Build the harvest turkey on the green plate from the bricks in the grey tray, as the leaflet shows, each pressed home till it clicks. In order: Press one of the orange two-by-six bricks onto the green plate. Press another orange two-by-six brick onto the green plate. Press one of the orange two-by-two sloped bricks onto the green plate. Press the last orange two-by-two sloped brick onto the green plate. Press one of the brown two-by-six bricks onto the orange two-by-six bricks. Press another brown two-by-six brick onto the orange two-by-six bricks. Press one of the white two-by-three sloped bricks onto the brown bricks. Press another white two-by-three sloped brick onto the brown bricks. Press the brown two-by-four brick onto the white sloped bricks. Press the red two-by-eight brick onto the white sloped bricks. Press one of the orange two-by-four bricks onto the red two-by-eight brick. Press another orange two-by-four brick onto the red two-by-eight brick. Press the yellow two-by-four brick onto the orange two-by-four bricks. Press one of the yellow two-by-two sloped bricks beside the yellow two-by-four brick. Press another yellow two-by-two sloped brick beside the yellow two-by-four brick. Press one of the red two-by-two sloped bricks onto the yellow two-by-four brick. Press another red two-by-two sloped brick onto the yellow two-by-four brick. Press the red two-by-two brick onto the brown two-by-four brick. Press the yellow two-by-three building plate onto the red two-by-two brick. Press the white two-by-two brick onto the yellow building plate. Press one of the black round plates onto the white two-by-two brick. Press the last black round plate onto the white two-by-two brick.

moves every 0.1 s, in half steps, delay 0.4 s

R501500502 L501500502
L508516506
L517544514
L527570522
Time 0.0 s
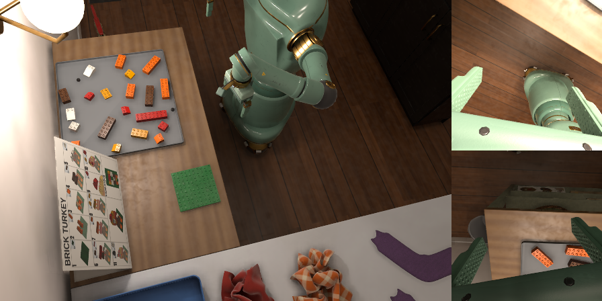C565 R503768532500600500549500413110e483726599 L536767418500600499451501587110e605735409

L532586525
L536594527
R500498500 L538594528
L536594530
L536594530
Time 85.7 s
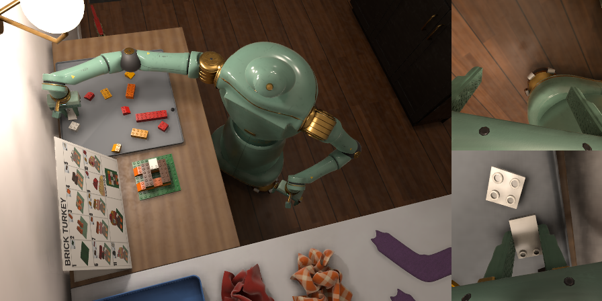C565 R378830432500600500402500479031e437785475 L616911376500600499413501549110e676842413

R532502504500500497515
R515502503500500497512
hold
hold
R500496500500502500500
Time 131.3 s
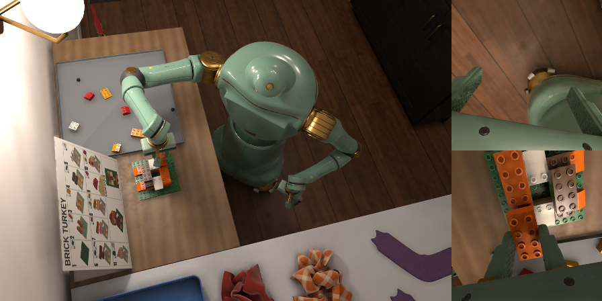C565 R471807379500600500404500472030e443776441 L616912376500600499413500549110e676842413

R500516500
R502508499
R503504500
R500502500
R497500500
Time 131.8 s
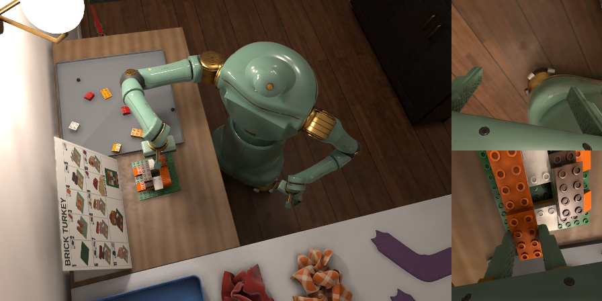C565 R471813379500600501404500473030e442779441 L616911376500600499413501549110e676842413

R497502500
R500504500
R501510502
R501518502
R501526502
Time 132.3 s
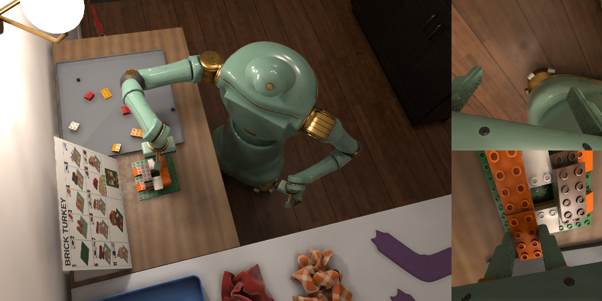C565 R471813379500600500404501472030e442780441 L616911376500600499413500549110e676842413

R501532502
R501528502
hold
hold
R501514502
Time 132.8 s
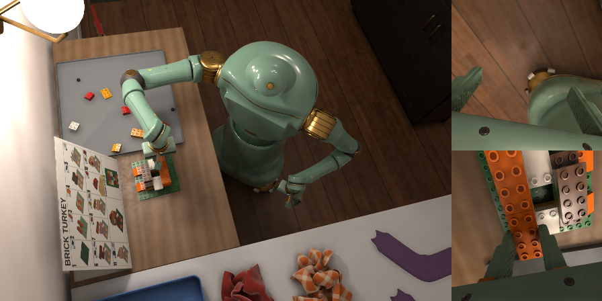C565 R471814379500600499404500472030e442781441 L616911376500600499413500549110e676842413

R501502502502500499515
R501500502502500499511
R501498502
hold
R501492502
R500472503500496500500
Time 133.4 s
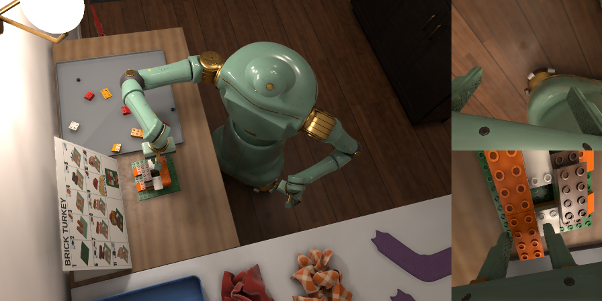C565 R471815379500600500404500472041e442781441 L616912376500600499413501549110e676842413

R495454510500486500500
R476466534501466502500
R457492558500448500505
R451512569500440500500
R451522569500440500500
